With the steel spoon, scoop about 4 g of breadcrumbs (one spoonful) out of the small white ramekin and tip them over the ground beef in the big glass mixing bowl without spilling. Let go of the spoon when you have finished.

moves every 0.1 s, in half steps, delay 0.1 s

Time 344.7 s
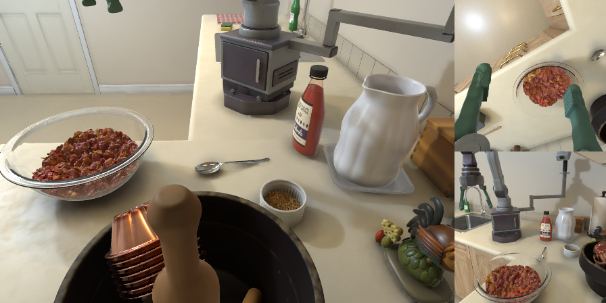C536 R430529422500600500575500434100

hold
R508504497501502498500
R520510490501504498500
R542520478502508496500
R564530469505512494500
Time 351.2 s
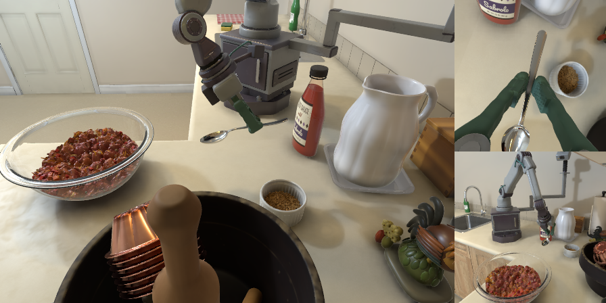C536 R516574377557582499512490401007

R519436465496516467500
R519446465496518467500
R521454466496518467500
R518464467496518467500
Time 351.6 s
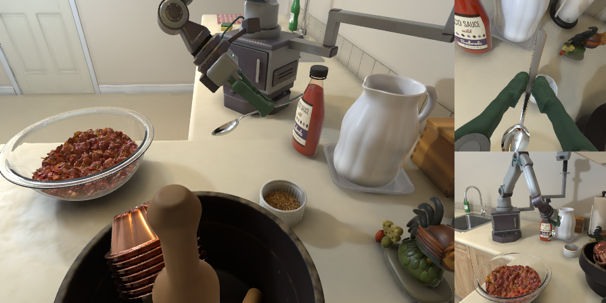C536 R521561370575565489496487401007

R518472467496518467500
R518480467498518468500
R518488467498518468500
R518498467496518467500
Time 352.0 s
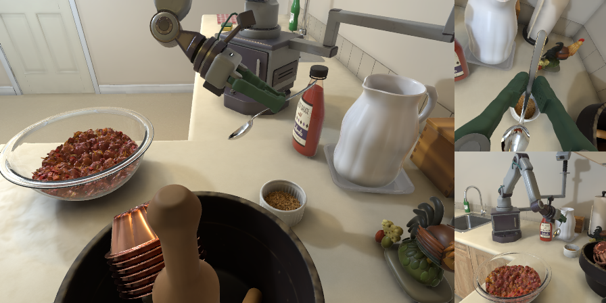C536 R525555361587542475478488403007

R517504466496518467500
R517510466496518467500
R518516467498518468500
R518522467497518470500
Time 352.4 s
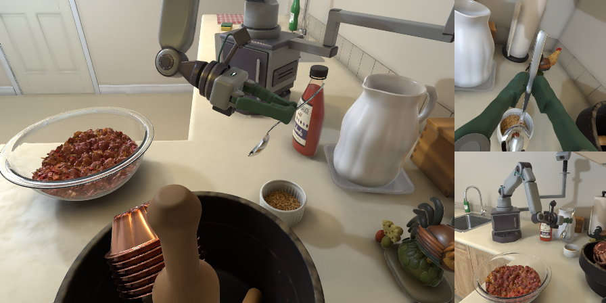C536 R529557354591518462463494408007

R516526468496518471500
R510530474499516475500
R508534484500510482500
R504528491498506490500
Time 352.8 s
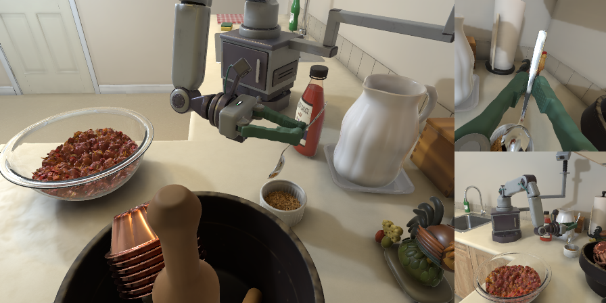C536 R532563348588502453453500412007

R502518496
R500510500
hold
hold
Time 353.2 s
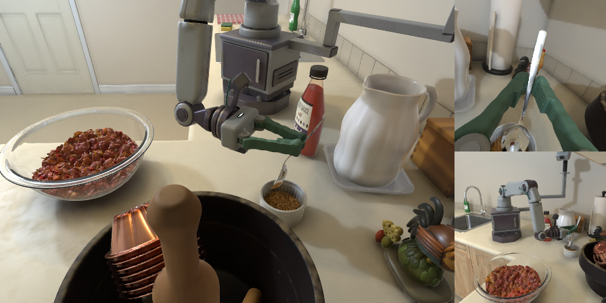C536 R532567348587499451451500413007

hold
R508504497
R517508493499500502500
R523512489
R528514485
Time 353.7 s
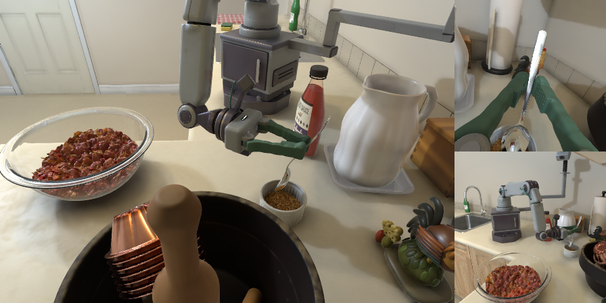C536 R535568346587500451451499413007

R528518485
R524520487
R514524494500500500500
R505528498
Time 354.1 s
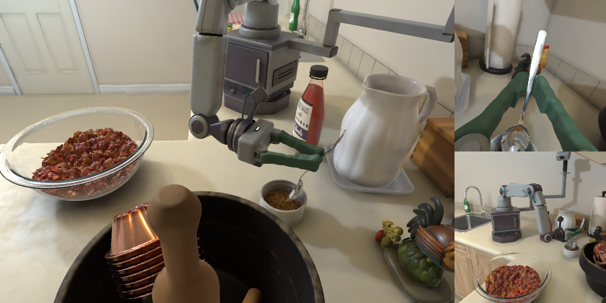C536 R540573344587500451451499413007

R500530500
R497526501501500503500
R491518505504500506500
R486512506505500512500
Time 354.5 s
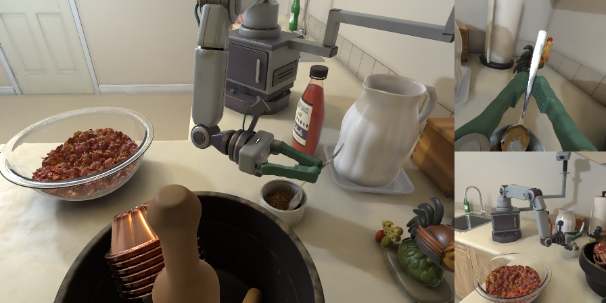C536 R539578344587502451451499413007

R488508507506500514500
R490510506508500515500
R491512505510500516500
R495512502513500520500
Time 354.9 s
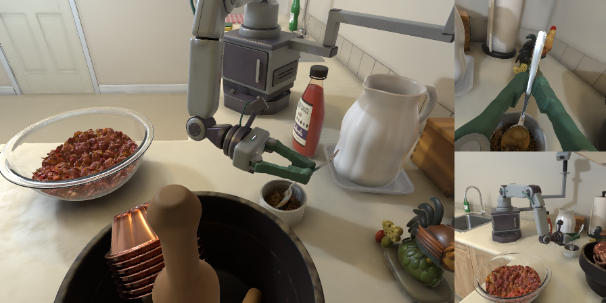C536 R537580345586515452452499413007

R503514499513500524500
R512516495514500527500
R518520491515500528500
R520522487517500528500
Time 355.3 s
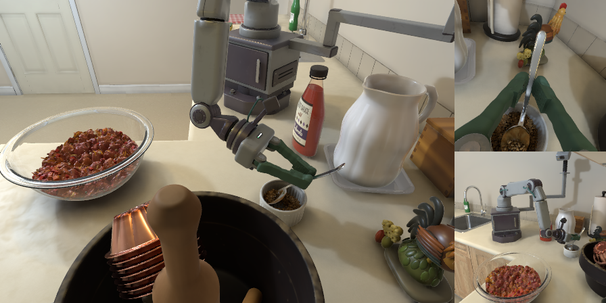C536 R539584344581536455452499412007

R519524489516500530500
R519524489516500530500
R518526491516500530500
R515526492516498530500
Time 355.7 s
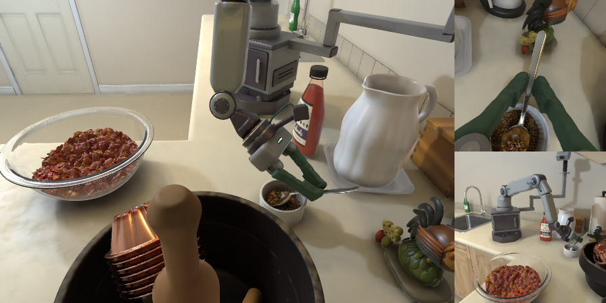C536 R543590342571559461452500412007

R513520495515496528500
R512516497513494524500
R512512499511494523500
R510510503511492523500
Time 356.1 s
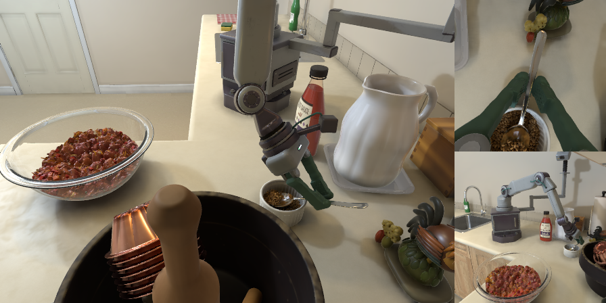C536 R546594341559576471456500410007

R509508504511488523500
R508510506509488522500
R508510506509488522500
R508508506509488522500
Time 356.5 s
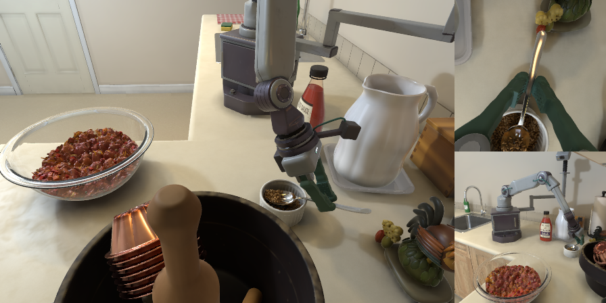C536 R548596342547586482464500407007

R507510508508488524500
R506510510508488524500
R505508509508488524500
R505504509507486523500
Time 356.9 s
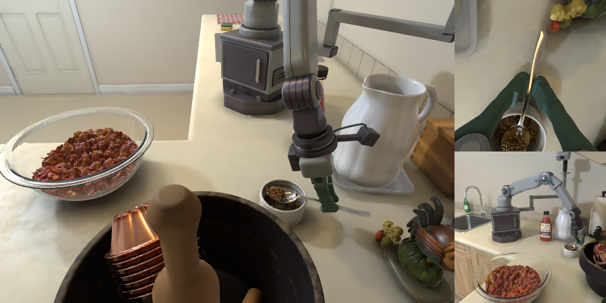C536 R549598344532594491473500404007

R504498511506486521500
R502496510505486518500
R501496507503488512500
R501496507502492510500
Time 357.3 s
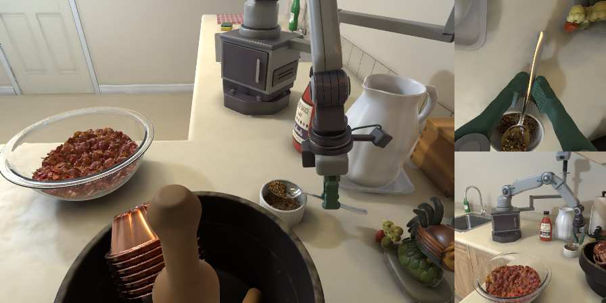C536 R550597346520598497483500401007

hold
hold
hold
hold
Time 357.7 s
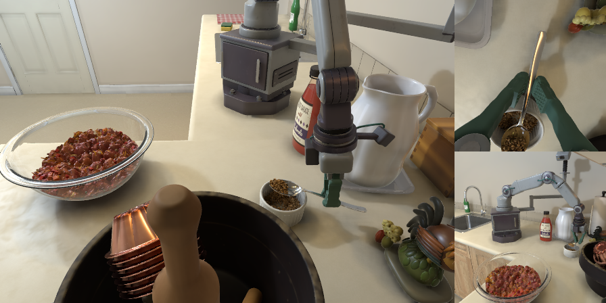C536 R550597347517598498484500401007

hold
hold
hold
hold
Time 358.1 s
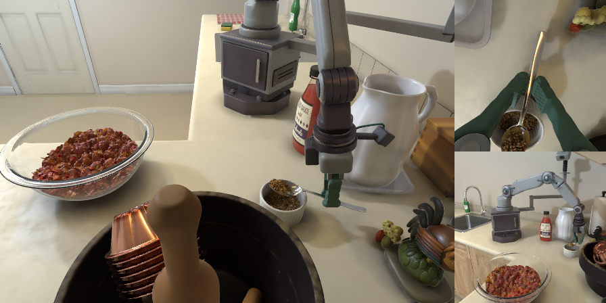C536 R550597347517598498484500401007

hold
hold
R497494501
R492488503
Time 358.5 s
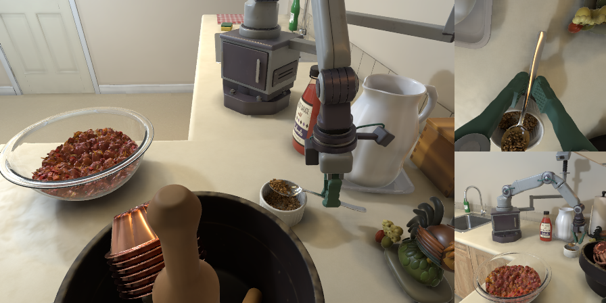C536 R550596347517598498484500401007

R479478506
R465470508500502500500
R446468514500504500500
R430468520501506498500
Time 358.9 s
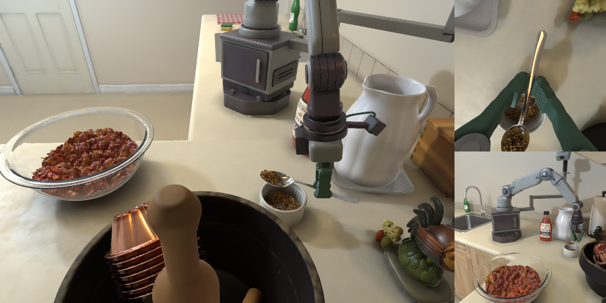C536 R544592348518598497483500401007

R419468521501506498500
R414470521500508500500
R413472522500508500500
R413472524502508501500
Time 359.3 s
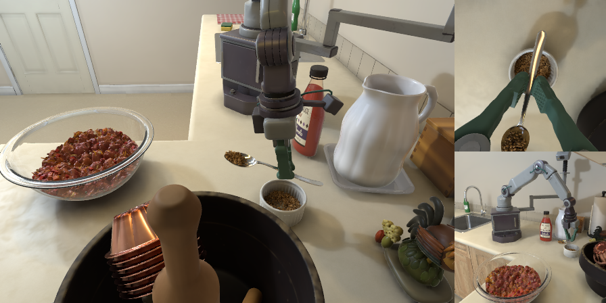C536 R526585353519598495478500402007

R411474523503508499500
R412476521501508498500
R411476523500508500500
R409478522500508500500
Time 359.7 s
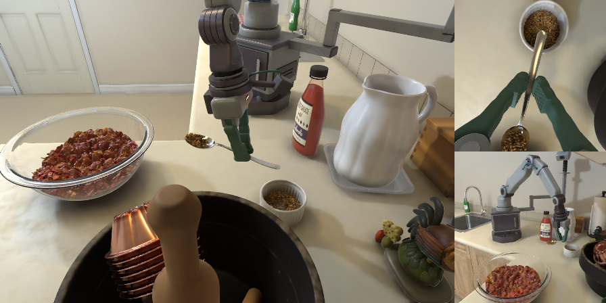C536 R504578358520598494471500404007

R411480523500508500500
R411482523500508500500
R411484523500508500500
R409484522500508500500
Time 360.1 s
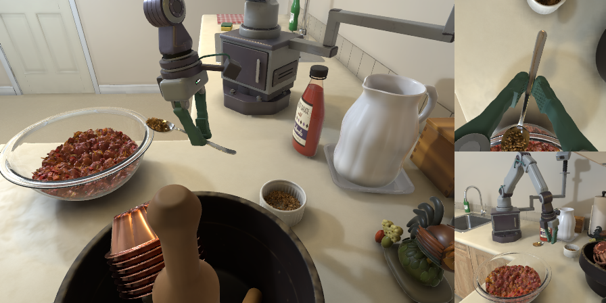C536 R484574364520598493465500406007

R409486522500508500500
R409488522500508500500
R413490522498508499500
R417490520496508498500
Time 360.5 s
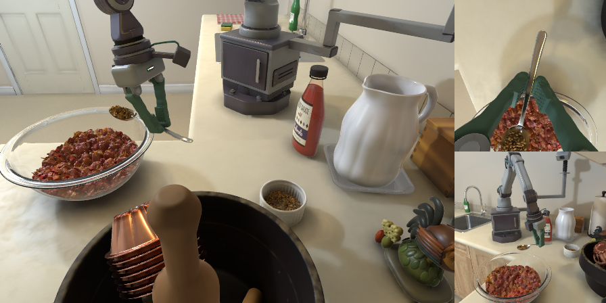C536 R464571369521597491460500409007

R434494512490506497500
R451498505483504494500
R470502497475500492500
R482504491467498491500
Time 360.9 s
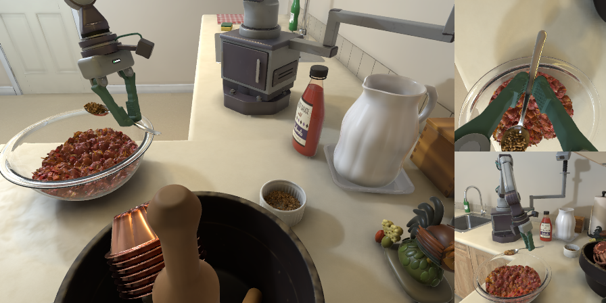C536 R453570370524595481457493410007

R490504488464500491500
R490502488465500494500
R489500490464500496500
R488500492464500496500
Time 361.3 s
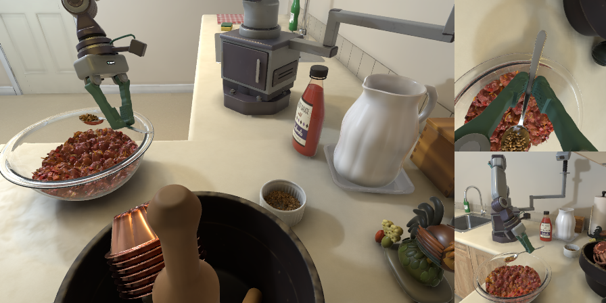C536 R451571368530585457456472415007

R492498494463498498500
R495494497463498498500
R495490502463500498500
R497488505463500498500
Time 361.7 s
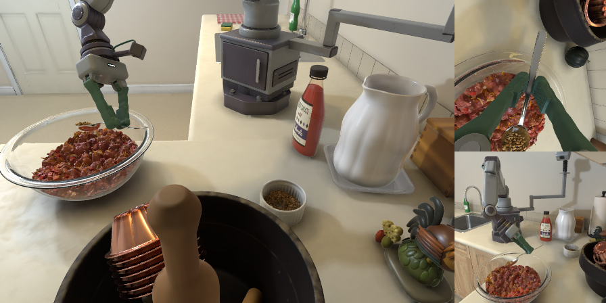C536 R449570367532567433455448427007

R499488506463500498500
R498488508463500498500
R498488508462500497500
R500488509462500497500
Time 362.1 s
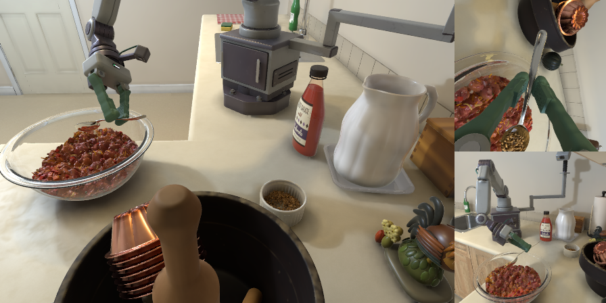C536 R448568369532548418454432442007

R499488511463500498500
R501486512465498499500
R501484512463498498500
R498482513463500498500
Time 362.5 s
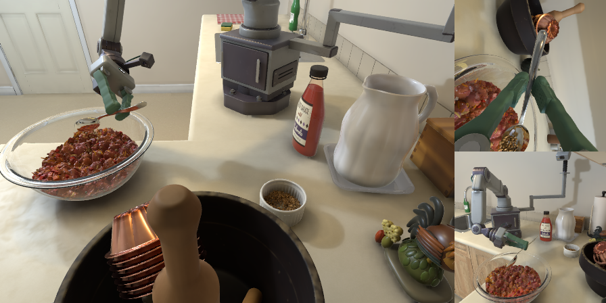C536 R448565371533523409453420463007

R498478513463500498500
R500474513463500498500
R500470513463500498500
R500468513463500498500
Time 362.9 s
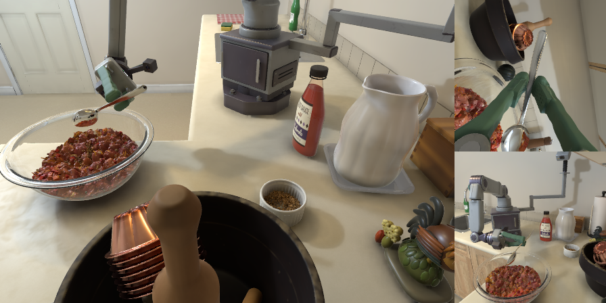C536 R448559374533493406452413490007

R498470513466500497500
R498472513470500497500
R500478509479498498500
R500486504485498499500
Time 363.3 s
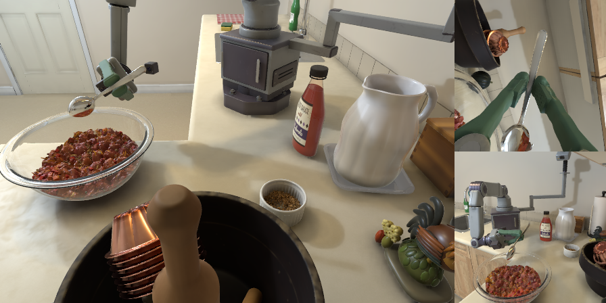C536 R448553377533472410450414509007

hold
hold
hold
hold
R504500502
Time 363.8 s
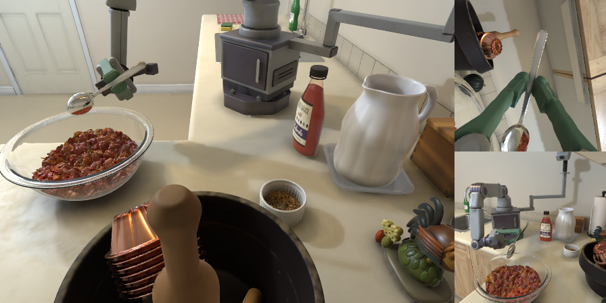C536 R448552377533469411450414511007

R514494503504498497500
R530488503507494495500
R553482506514486489500
R573476509520482485500
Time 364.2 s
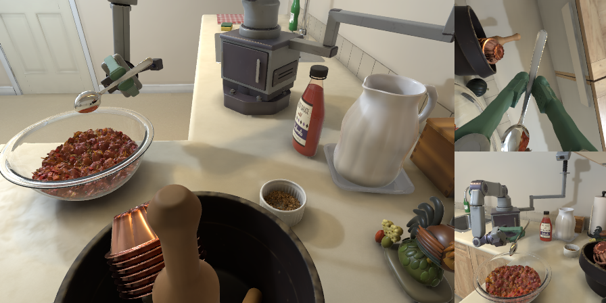C536 R455550378536473411445416504007

R584474510523480485500
R588474507526476484500
R589478504527476482500
R589482499525476481500
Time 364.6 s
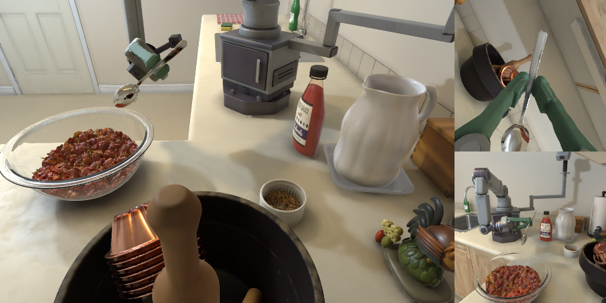C536 R474544379547484413436426479007

R585488495524476483500
R583494489526476484500
R582500482527478482500
R580506477525478481500
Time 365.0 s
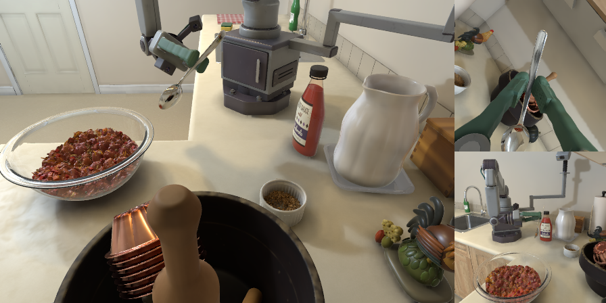C536 R492543377560493420433442455007

R577514471525478481500
R573520464526478484500
R571526459526478484500
R569530454526480484500
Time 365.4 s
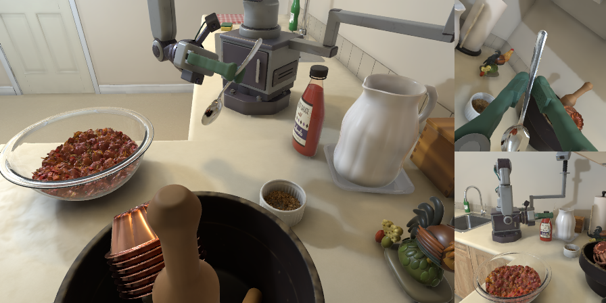C536 R509547369572499431436462433007

R570538447527480482500
R567542444527480482500
R565544440524480483500
R560548440523482485500
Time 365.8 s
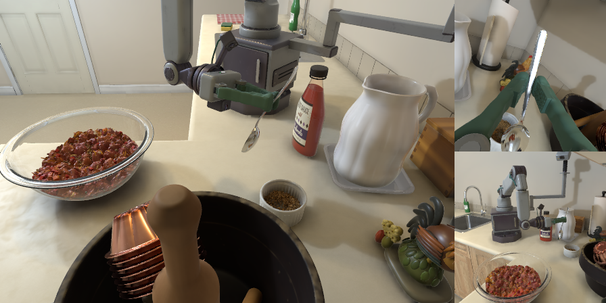C536 R524556357583500444444485418007

R549550450520486487500
R534546463516490490500
R517536479509494495500
R505524494
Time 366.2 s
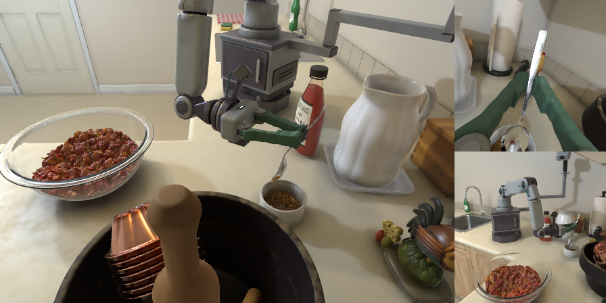C536 R533565349588500452452499412007

hold
R498504499
R498500499
hold
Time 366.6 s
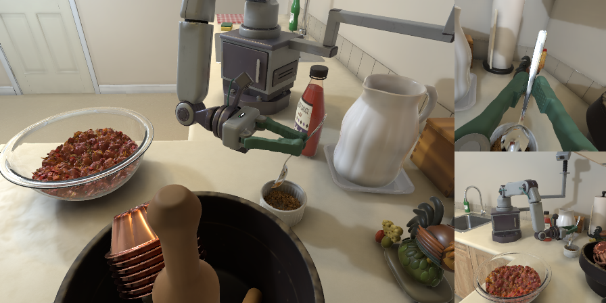C536 R533567348587500452452499413007

R500500500
R506504496497500501500
R512510495491500505500
R518518491488500507500
R523524489485500508500
